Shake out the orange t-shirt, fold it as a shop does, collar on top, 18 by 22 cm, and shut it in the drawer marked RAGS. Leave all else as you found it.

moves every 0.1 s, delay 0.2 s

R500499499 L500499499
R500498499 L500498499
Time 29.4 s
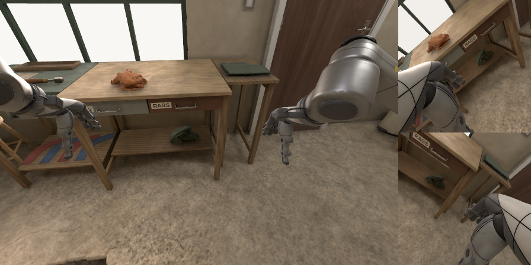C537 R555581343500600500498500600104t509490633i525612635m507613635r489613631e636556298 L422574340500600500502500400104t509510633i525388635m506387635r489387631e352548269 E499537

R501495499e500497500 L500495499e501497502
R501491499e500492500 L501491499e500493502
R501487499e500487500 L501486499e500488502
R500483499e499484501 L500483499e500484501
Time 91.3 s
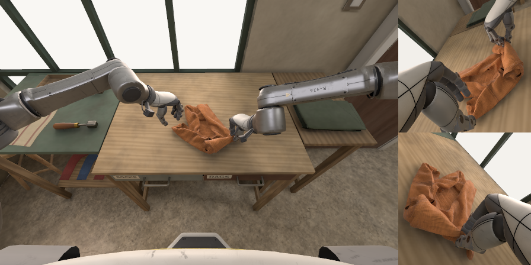C553 R538647355499600500457500590000t517542636i519558636m508556637r489551632e619546316 L474626361499600500426499432036t514476634i525424635m506424635r488423632e378574306 E500553

Rt505536483 L514512502501494500500i500504500m500504500
R500500499t505536483 L520517503501492499500t500493499i500503500
Rt505536483 L524519504500491499500t500499500i500501500
Rt505536483 L524520504500491500500t500497500i500502500m500501500
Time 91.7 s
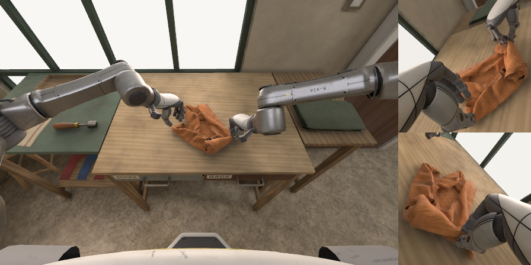C553 R538647355500600500457500590000t517542636i519558636m508556637r489551632e619546317 L478630362500600500430500428027t515471634i525428635m506428635r488428632e380576307 E500553

Rt505536483 L524521504501490500500t500502500i500500501m500500501
Rt505536483 L522521504501490500500t500502500i500499500m500499500e525523507
Rt505536483 L519523503501492500500i500499500
Rt505536483 L515525502501494500500
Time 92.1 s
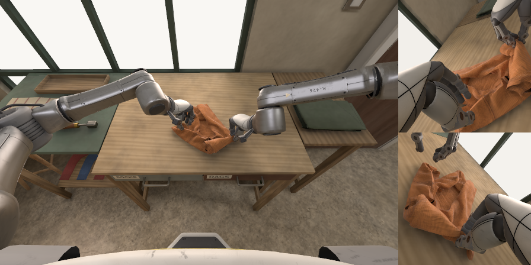C553 R538647355499600500457500590000t517542636i519558636m508556637r489551632e619546316 L488640365500600500442500418025t515469634i525429636m506428636r488428632e392586312 E500553

Rt505536483 L510527501
Rt505536483 L505529500m500501500
Rt505536483 L502527500
Rt505536483 L501521499
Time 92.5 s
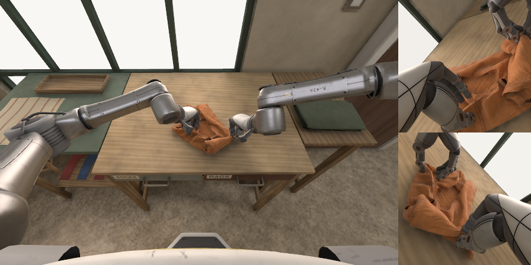C553 R538647355499600500457500590000t517542636i519558636m508556637r489551632e619546316 L493649366500600500447500415026t515470634i525428635m506428635r488428632e397591313 E500553

Rt505536483 L501512499
Rt505536483
Rt505536483
Rt505536483 L499499499500499500500
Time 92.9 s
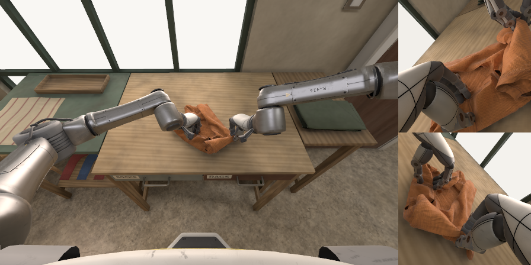C553 R538647355499600500457500590000t517542636i519558636m508556637r489551632e619546316 L494657366500600500447500415026t515470634i525428635m506429635r488428632e399596311 E500553

Rt505536483
Rt505536483
Rt505536483
Rt505536483 L500501499
Rt505536483 L500504499
Rt505536483 L500504499
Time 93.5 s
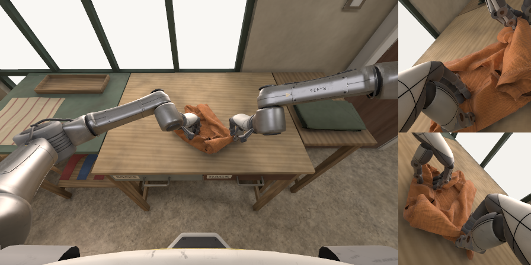C553 R538647355499600500457500590000t517542636i519558636m508556637r489551632e619546316 L493657366500600500447500415026t515470634i525428635m506429635r488428632e399596311 E500553

Rt505536483
Rt505536483 Lm500499500
Rt505536483
Rt505536483 Lt500501500r500501500
Rt505536483 Lt500497500i500503500m500503500r500504500
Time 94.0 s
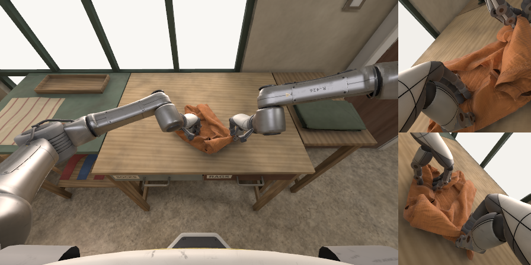C553 R538647355499600500457500590000t517542636i519558636m508556637r489551632e619546317 L494658366501600500447501415026t515470634i525429635m506429635r488428632e399596311 E500553

Rt505536483 Lt501496500i500505500m500504500r500506500
Rt505536483 Lm500504500r500506500
Rt505536483 Lt500497500i500505500m500504500r500506500
Rt505536483 Lt500497500i500505500m500504500r500506500
Rt505536483 Li500505500m500504501r500506500
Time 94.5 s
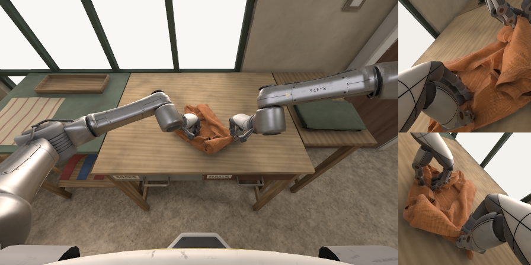C553 R538647355499600500457500590000t517542636i519558636m508556637r489551632e619546317 L494658366501600501447501415018t516467634i525433635m506433635r489434632e399597311 E500553

Rt505536483 Lt501497501i500506500m500504501r500506500
Rt505536483 Lt501496500i500506500m500505500r500506500
Rt505536483 Lt501495500i500507499m500506499r500506499
Rt505536483 Lt501494500i500507500m500506500r500506499
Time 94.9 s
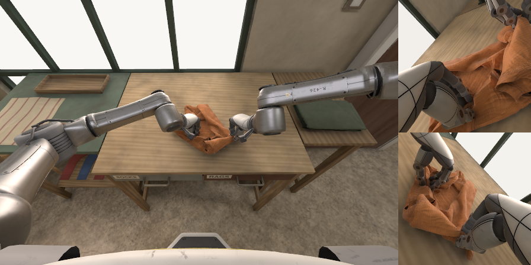C553 R538647355499600500457500590000t517542636i519558636m508556637r489551632e619546317 L494658366501600501447501415010t516464635i525438636m506438636r489442632e399597311 E500553

Rt505536483 Li499506499m500505500
Rt505536483 Lt501494500i499507499m500506500r500502500
Rt505536483 Lt501492499m500507499
Rt505536483 Lt501494499i500503499m500503499
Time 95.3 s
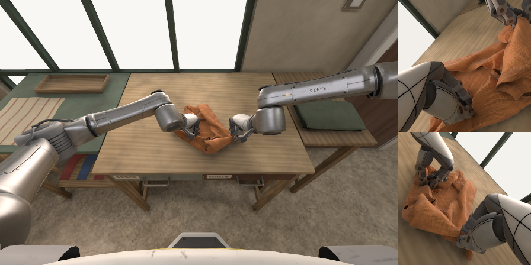C553 R538647355499600500457500590000t517542636i519558636m508556637r489551632e619546317 L494658366500600500447501415001t517461635i525444636m506443636r488449631e399596311 E500553

Rt505536483 Lt502483494i498508497m499506496
Rt505536483 Lt504472489i496514494m499509495
Rt505536483 Lt505465484i494519492m499512494
Rt505536483 Lt504466485
Rt505536483 Lt504466485i494518492
Rt505536483 Lt504466484
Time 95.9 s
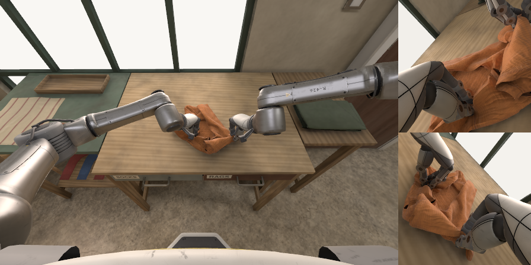C553 R538647355499600500457500590000t517542636i519558636m508556637r489551632e619546317 L494658366500600500447501415000t517458635i527446636m506446636r488449631e399596311 E500553

Rt505536483 Lt504466485
Rt505536483 Lt504466485
Rt505536483 Lt504466485
R499498499t505536483 L499499499t504466484
R499494500501501500500t505536483 L496494498501499500500t504466484i495519491
R498490501502502500500t505536483 L493486497502497499500t504466484
R498484502502504500500t505536483 L490477496502494499500t504467484i495519491e490496496
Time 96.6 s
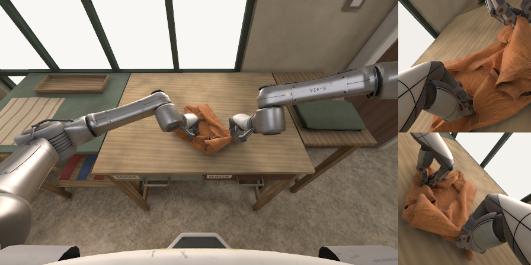C553 R538647355499600500457500590000t517542636i519558636m508556637r489551632e619546317 L493658366500600500447500415000t517458635i526446636m506447636r488449631e399596311 E500553

R497480502503504501500t505536483 L488469496502493499500t504467485i496520491e489493497
R496478502503504501500t505536483 L486466496503492499500t504467485
R496478503503505501500t505536483 L486466496503492499500t504467485
R496477504503505501500t505536483 L486467496503492499500t504467485
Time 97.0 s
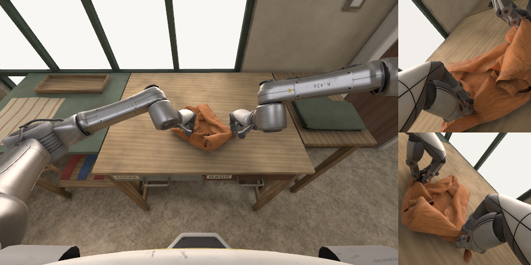C553 R537640356499600503462496592000t517542636i519558636m508556637r489551632e620544316 L489648365502600504455504411000t517457635i526445636m506446636r488449631e395595310 E500553

R497477504504505501500t505536483 L487467497502493499500t504467485
R497475504504505501500t505536483 L488467498502493499500t504467485
R496472504503505501500t505536483 L489466499503494499500t504467485e494488502
R496469505503505501500t505536483e496483501 L491465500504494500500t504467485e496489503
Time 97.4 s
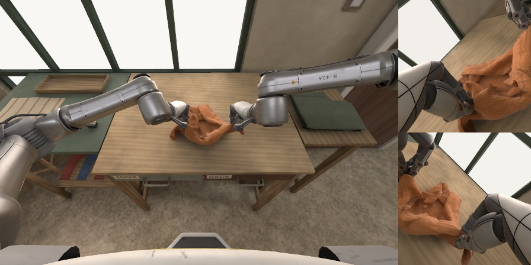C553 R536631359497600508469491595000t517542636i519558636m508556637r489551632e620540315 L484635364503600508465508407000t517457635i526445636m506446636r488449631e390589309 E500553

R495468505504505500500t505536483 L491466502504494500500t504467485
R496467506504505500500t505536483 L491465503504494500500t504467485
R496468506504505501500t505536483 L492466502503495499500t504467485
R496468506504505501500t505536483 L493465502503495499500t504467485
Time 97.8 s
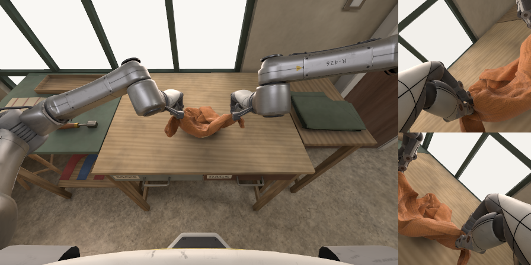C553 R534619361497599514476486596000t517542636i519558636m508556637r489551632e619534315 L480621365503599513474514405000t517457635i526445636m506446636r488449631e387584310 E500553

R496467505504505501500t505536483 L492465502504494499500t504467485
R496467505504505500500t505536483 L491465502504494500500t504467485
R496467505504504500500t505536483 L491466502504494500500t504467485e500486505
R496467506504504501500t505536483 L492466502504494500500t504468485e500487505
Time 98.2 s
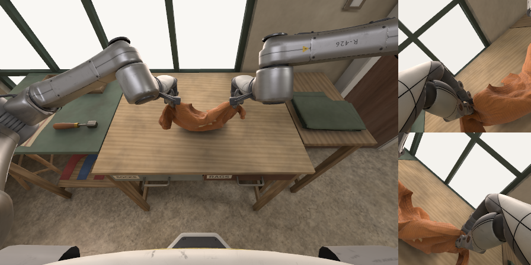C553 R533605364497598519483481597000t517542636i519558636m508556637r489551632e618528315 L476607366503598519481519404000t517457635i526445636m506446636r488449631e385577312 E500553

R497467506504505501500t505536483 L493466502504495499500t504468485e501484505
R497467505504505501500t505536483 L494465503504496499500t504468485e501482505
R497466504504503500500t505536484 L495465502504496499500t504468485e501483505
R498466503505502500500t505536484 L496465501504498500500t504468485e502483505
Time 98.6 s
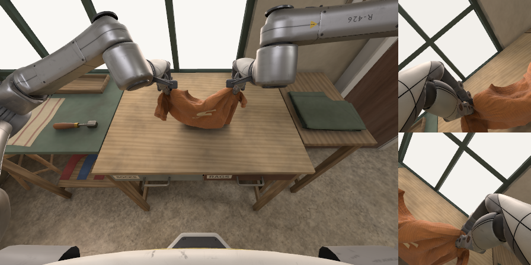C553 R531590368497597525490475596000t517542636i519558636m508556637r489551632e616520314 L473591368503597525490526404000t517457635i526445636m506446636r488449631e385568314 E500553

R500465502505501500500t505536483 L498464501505499500500t504468485e502484505
R500465501505500501500t505536483 L499464502506500500500t504468485
R500464501505500501500t505536483e502483491 L499465502505500500500t504468485
R500464501506500500500t505536484 L499465502505500500500t504468485
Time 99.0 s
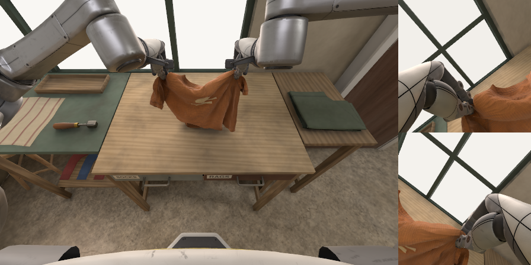C553 R531578369498595531492469595000t517542636i519558636m508556637r489551632e616514312 L472578369503595531492531405000t517457635i526445636m506446636r488449631e385562315 E500553

R500464501506500500500t505536484 L499465501505500499500t504468485
R500465501506500500500t505536484i502480491 L499465501506500499500t504468485
R500465502505500501500t505536483 L499464502506500500500t504468485
R500465501505500501500t505536483 L499465502506500500500t504468485e503485502
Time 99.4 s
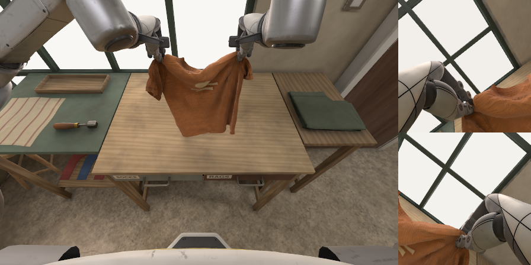C553 R531561371497592539492461592000t517542636i519558636m508556637r489551632e618506307 L471562371504592539492539408000t517457635i526445636m506446636r488449631e385553317 E500553

R501464501506500501500t505536484 L500464502505500499500t504468485e504487503
R501465501506500500500t505535484 L500464501505500499500t504468485e504486503
R500467501505500500500t505535484 L499467501505500500500t504468485e503486502
R500471501504500500500t505535484 L499472501505500500500t504468485
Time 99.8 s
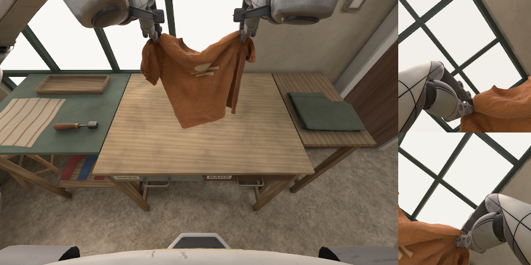C553 R531550372496589545492455589000t517542636i520558636m508557637r489551632e618503304 L471550372504589545492545411000t517457635i526445636m506446636r488449631e386548317 E500553

R500480500503500500500t505535484 L499481500t504468485
R500490500t505535484 L499489500502500500500t504468485
Rt505535484 L500496499t504468485
R500499499t505535484 Lt504468485
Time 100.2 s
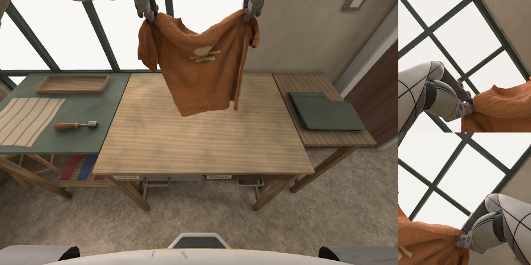C553 R531539373496587550492450586000t517542636i520558636m508557637r489551632e619500302 L471540373504587549492549413000t517457635i526445636m506446636r488449631e386543318 E500553

Rt505535484 Lt504468485
Rt505535484 Lt504468485
Rt505535484 Lt504468485
Rt505535484 Lt504468485
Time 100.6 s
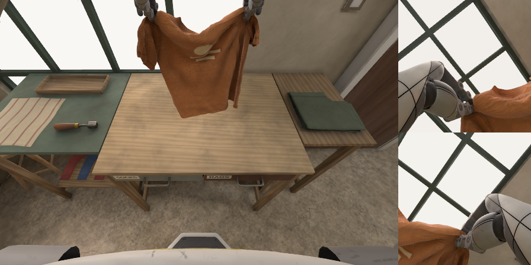C553 R531539373496587550492450586000t517542636i520558636m508557637r489551632e619499301 L471540373504587550492550414000t517457635i526445636m506446636r488449631e386542318 E500553

R500498498t505535484 Lt504468485
Rt505535484 Lt504468485
Rt505535484 Lt504468485
Rt505535484 Lt504468485
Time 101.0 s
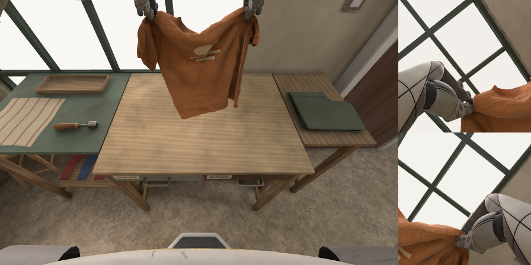C553 R531539373496587550492450586000t517542636i520558636m508557637r489551632e619499301 L471540373504587550492550414000t517457635i526445636m506446636r488449631e386542318 E500553

Rt505535484 Lt504468485
Rt505535484 Lt504468485 E500497
Rt505535484 Lt504468485 E500481
Rt505535484 Lt504468485 E500459
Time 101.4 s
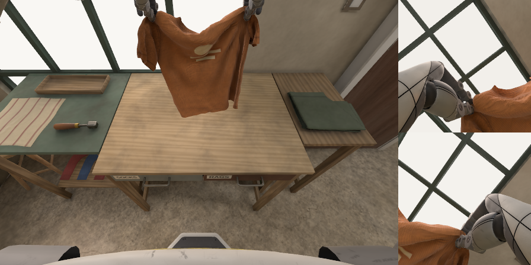C553 R531539373496587550492450586000t517542636i520558636m508557637r489551632e619499301 L471540373504587550492550414000t517457635i526445636m506446636r488449631e386542318 E500553

Rt505535484 Lt504468485 E500444
Rt505535484 Lt504468485 E500448
Rt505535484 Lt504468485
Rt505535484 Lt504468485
